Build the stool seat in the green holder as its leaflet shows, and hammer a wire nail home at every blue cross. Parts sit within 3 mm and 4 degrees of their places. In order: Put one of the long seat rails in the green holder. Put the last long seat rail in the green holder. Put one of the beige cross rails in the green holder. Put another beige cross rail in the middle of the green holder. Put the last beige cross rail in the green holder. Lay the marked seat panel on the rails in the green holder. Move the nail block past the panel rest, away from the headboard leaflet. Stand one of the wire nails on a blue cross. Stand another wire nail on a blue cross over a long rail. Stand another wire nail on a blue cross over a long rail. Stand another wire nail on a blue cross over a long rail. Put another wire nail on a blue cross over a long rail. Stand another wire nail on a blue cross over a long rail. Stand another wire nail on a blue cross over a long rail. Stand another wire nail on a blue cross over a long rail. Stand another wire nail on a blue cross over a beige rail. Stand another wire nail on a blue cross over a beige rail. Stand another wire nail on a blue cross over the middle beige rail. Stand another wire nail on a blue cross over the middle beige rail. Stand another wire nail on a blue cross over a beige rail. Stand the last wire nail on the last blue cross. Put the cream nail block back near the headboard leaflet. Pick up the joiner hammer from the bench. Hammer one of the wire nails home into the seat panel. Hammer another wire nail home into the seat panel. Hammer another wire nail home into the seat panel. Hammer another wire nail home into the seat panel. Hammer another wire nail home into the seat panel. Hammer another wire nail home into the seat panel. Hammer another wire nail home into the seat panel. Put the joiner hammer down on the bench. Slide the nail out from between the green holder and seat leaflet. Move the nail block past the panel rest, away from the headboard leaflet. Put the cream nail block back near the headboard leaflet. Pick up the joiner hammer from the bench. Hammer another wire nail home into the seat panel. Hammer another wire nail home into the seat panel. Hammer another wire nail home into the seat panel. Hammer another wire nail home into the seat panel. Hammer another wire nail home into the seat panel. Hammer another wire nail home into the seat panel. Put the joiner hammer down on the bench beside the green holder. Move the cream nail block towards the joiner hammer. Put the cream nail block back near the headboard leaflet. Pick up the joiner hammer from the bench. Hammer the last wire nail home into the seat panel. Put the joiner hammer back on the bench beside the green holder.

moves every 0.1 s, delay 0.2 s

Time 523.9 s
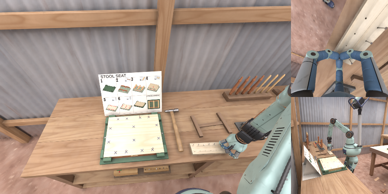C548 R619687320500600500494500600003t500491632i508505631m491504632e599542302 E495548

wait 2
Rt500505500i496498500m504498500
hold
Ri496498500m504498500
Rt500504500i496497500m504498500
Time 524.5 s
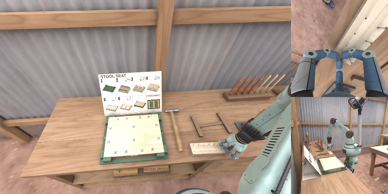C548 R619687320500600500494500600011t500487632i511507632m488506632e599542302 E495548

Rt500504500i496497500m504498500
Rt500504500i496497500m504498500
Rt500503498i495497496m505497496
Rt500509492i486492486m514492486
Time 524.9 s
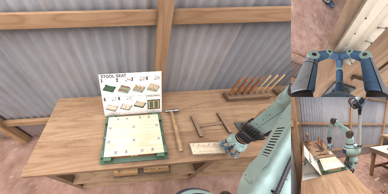C548 R619687320500600500494500600000t500493632i507504633m493504633e599542302 E495548

Rt500515485i479488476m522488475
Rt500517484i477488474m523487474
Rt500516485
hold
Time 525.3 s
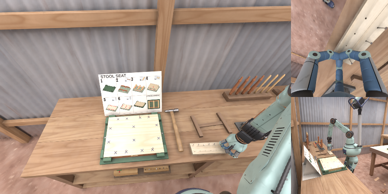C548 R619687320500600500494500600000t500494631i506503632m494503632e599542302 E495548

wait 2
R500493500
R500486500
R500481500
R500478500
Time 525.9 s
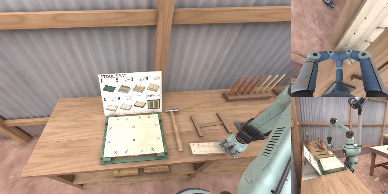C548 R619686320500600500494500600000t500495631i506503632m494503632e598541301 E495548

R500479500
R500483500
R500490500
hold
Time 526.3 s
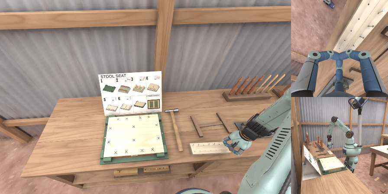C548 R619677320500600500494500600000t500495631i506503632m494503632e594534297 E495548

hold
hold
B500502500
B500505500
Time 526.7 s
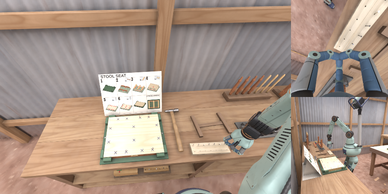C548 R619674320500600500494500600000t500495631i506503632m494503632e593532296 E495548

B500510500
B500515500
B500519500
B500524500
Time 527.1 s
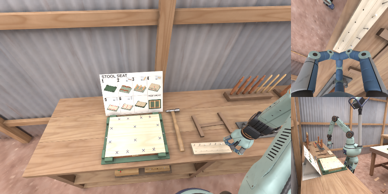C548 R619674320500600500494500600000t500495631i506503632m494503632e594532296 E495548

B499528500
B499531500
B500533500
B500535500
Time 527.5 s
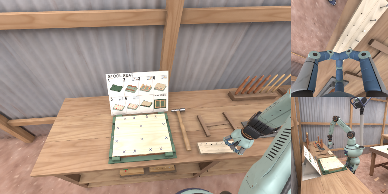C548 R619674320500600500494500600000t500495631i506503632m494503632e595532296 E495548

B500536500
B500536499
B500536499
B499535500
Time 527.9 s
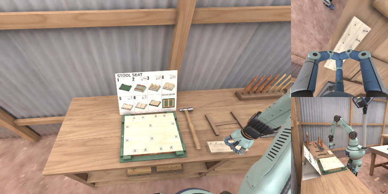C548 R619674320500600500494500600000t500495631i506503632m494503632e595532296 E495548

B499533500
B500530500
B500527500
B500524500
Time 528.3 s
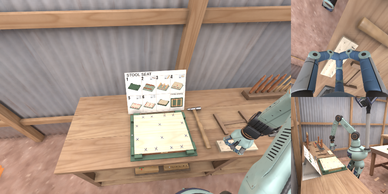C548 R620674320500600500494500600000t500495631i506503632m494503632e595532296 E495548

B500520500
B500515500
B500510500
B500505500
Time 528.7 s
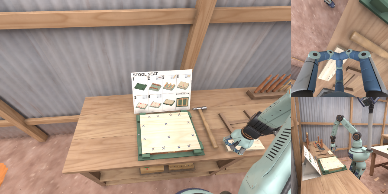C548 R620674320500600500494500600000t500495631i506503632m494503632e595532296 E495548

hold
hold
R500489500
R497477502500497500500
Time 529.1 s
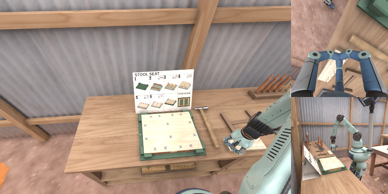C548 R619674320500600500494500600000t500495631i506503632m494503632e593532296 E495548

R488471507500489500500
R478473512500481500500
R469483517500474500500
R465494521500468500500
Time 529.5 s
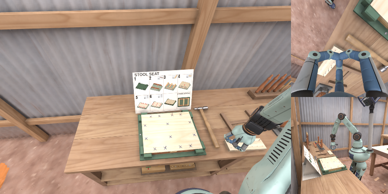C548 R616664322500600500483500599000t500495631i506503632m494503632e588526292 E495548

R463500522499466501500
R463500521500467501500
R463500521500467501500
R462500522500467500500
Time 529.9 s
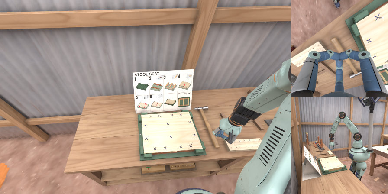C548 R600662330500600499440501580000t500495631i506503632m494503632e578523294 E495548

R462500522500467500500
R463500522501467501500
R463500522500466501500
R463500521500466501500
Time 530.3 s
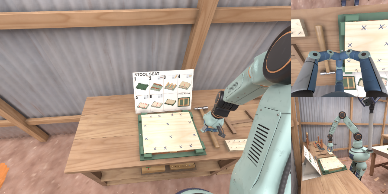C548 R586662339501600499411501546000t500495631i506503632m494503632e569524298 E495548

R462500522500467501500
R463500521500468501500
R463500521500467501500
R462500522501466501500
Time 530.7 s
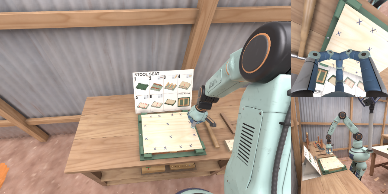C548 R567662349500600499400500490000t500495631i506503632m494503632e560526302 E495548

R462500522501466501500
R463500522500467500500
R463500522500467500500
R462501522500467501500
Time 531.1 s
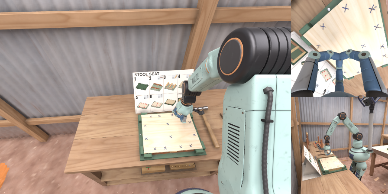C548 R550662358500600500418500442000t500495631i506503632m494503632e552529306 E495548

R463500522500467501500
R464501521500467501500
R465505520501468501500
R469512517501473501500
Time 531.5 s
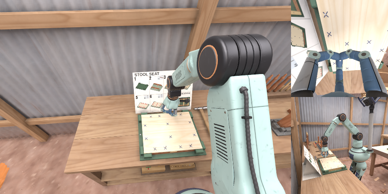C548 R534662368501600499457500410000t500495631i506503632m494503632e544533310 E495548

R482522510500484500500
R494530504m522488476
R499529501501499501500
R500522500501500501500
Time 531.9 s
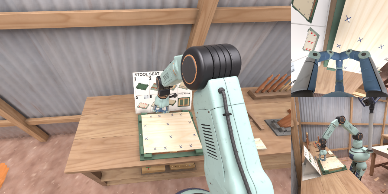C548 R523669374501600499488499401000t500495631i506503632m494503632e537541316 E495548

R501511499
hold
hold
R500500500
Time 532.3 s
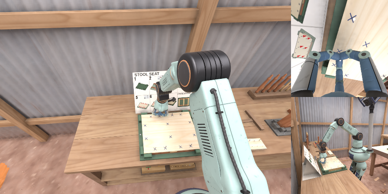C548 R523677374500600500488500401000t500495631i506503632m494503632e536547320 E495548

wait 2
R499506500
R498511500
R499510500
R500507500
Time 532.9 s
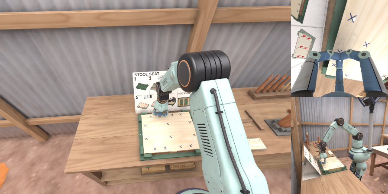C548 R523678374500600500488500401000t500495631i506503632m494503632e536548320 E495548

R500506500
R500508500
R500511500
R500513500
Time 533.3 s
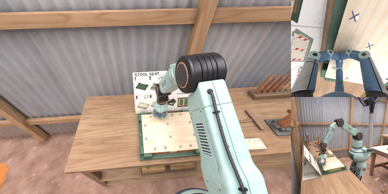C548 R522680374500600500488500401000t500495631i506503631m494503631e535550321 E495548

R500513500i478487477
Rt500515487i478487478
Rt500515488m522487479
hold
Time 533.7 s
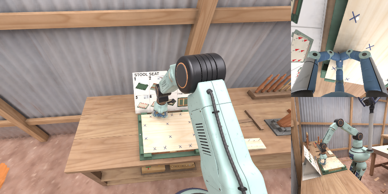C548 R522681375500600501488501401000t500495630i506504630m494503630e535550322 E495548

hold
hold
hold
R500513499
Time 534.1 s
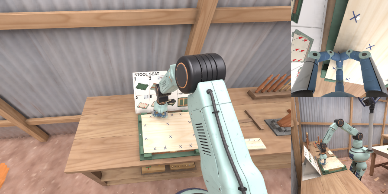C548 R522681375500600501488501401000t500495629i506503630m494504630e535550322 E495548

hold
R500514500
R500515500
hold
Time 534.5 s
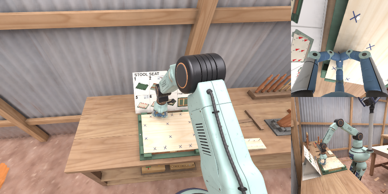C548 R522681375500600501488501401000t500495629i506503630m494504630e535550322 E495548

hold
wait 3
R500515500
hold
R500516500
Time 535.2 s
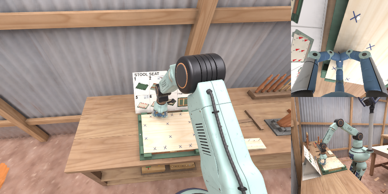C548 R522681375500600501488501401000t500495629i506504630m494504630e535550322 E495548

hold
Ri478487479
R499516501
hold
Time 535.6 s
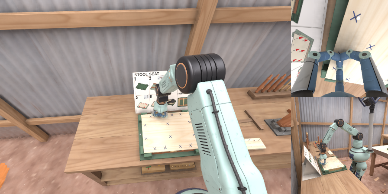C548 R522681375500600501488501401000t500495629i506504630m494504630e535551323 E495548

hold
hold
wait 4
R500517501
hold
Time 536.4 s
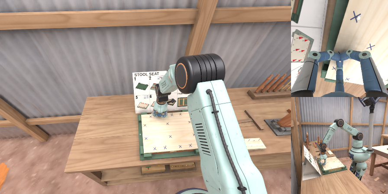C548 R522681375500600500488500401000t500495629i506504630m494504630e535551323 E495548

hold
hold
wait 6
R499518501
hold
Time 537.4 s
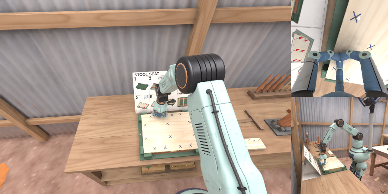C548 R522681375500600500488500401000t500495629i506504630m494504630e535551323 E495548

hold
hold
hold
hold
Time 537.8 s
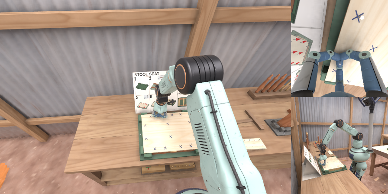C548 R522683375500600500488500401000t500495630i506503630m494503630e535552323 E495548

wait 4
R500508500
R500505500
R500503500
R500501500t500515487i478488478
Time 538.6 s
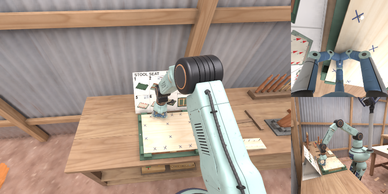C548 R522683375500600500488500401000t500495630i506503630m494503630e535552323 E495548

Rm522488478
R500501500i478488477
hold
hold
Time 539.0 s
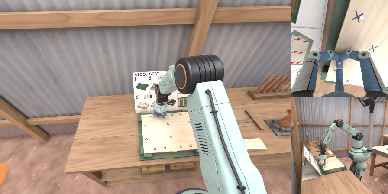C548 R522682375500600500488500401000t500495631i506503631m494503630e535552322 E495548

R500501499
hold
hold
hold
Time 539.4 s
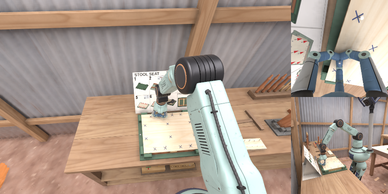C548 R522682375500600500488500401000t500495631i506503631m494503631e535552322 E495548

hold
hold
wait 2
Rt500512489i481490482m518490483
Rt500508494i487493489m513493490
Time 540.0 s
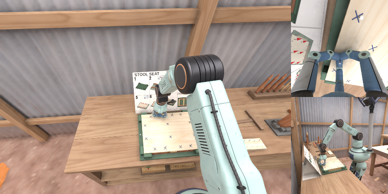C548 R522682375500600500488500401000t500495631i506503631m494503631e535552322 E495548

Rt500503498i495497497m505497497
Rt500499500i501500500m500501500
Rt500497500i502502500m498502500
Rt500495500i504503500m496503500
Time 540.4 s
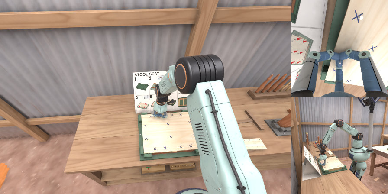C548 R522682375500600500488500401000t500495631i506502631m494502631e535551322 E495548

Rt500491501i507506501m493505501
Rt500490501i508507501m492506501
Rt500490502i506505502m495504502
Rt500493502i504504502m497503502
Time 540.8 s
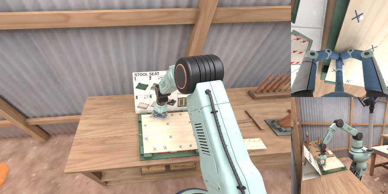C548 R522683375500600500488500401008t500488631i511506631m489506631e535552322 E495548

R500500500t500495502m498502502
R500499500t500501500i501500500m500501500
Rt500504499i498498499m502499499
hold
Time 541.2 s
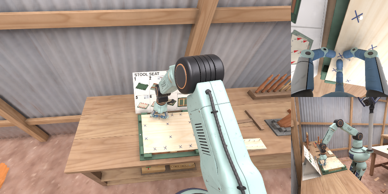C548 R522682375500600500488500401021t500481633i516510633m485509632e535551322 E495548

Rm502498499
Rt500499501i501500501m499500501
Rt500501500i498499499m501499499
Rt500499501i500500501m499500501
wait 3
R500499500
hold
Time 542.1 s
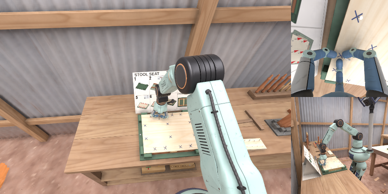C548 R522682375500600500488500401016t500484632i514508632m486508632e535551322 E495548

hold
hold
R500489500
R499477500500501500500t500501500i499500500m501500500
R499472498500506500500t500502499i497498498m503499498
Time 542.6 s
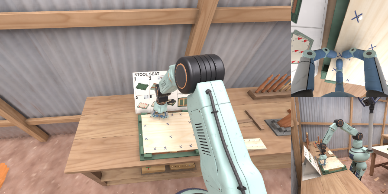C548 R522682375500600500488500401016t500484632i514508633m486508632e535551322 E495548

R500474495500513500500t500501500i499500500m501500500
R500484493500522500500
R499494492499530500500
R499500491499534500500m499500501
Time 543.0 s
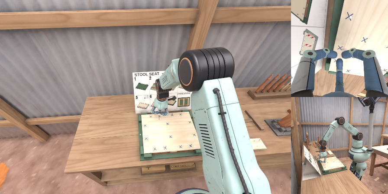C548 R522671374500600500478500402013t500485632i512507632m488507631e536543317 E495548

R499500491500534500500
R499500490500533500500
R499501490500532500500
R500505492500526500500
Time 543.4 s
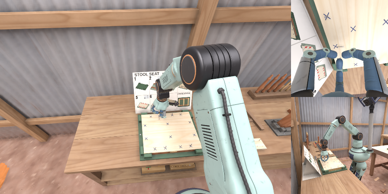C548 R522669370500600500436500424014t500485632i513508632m487507633e536541315 E495548

R500509495500519500500
R500514497499510500500
R500517499
R500512501
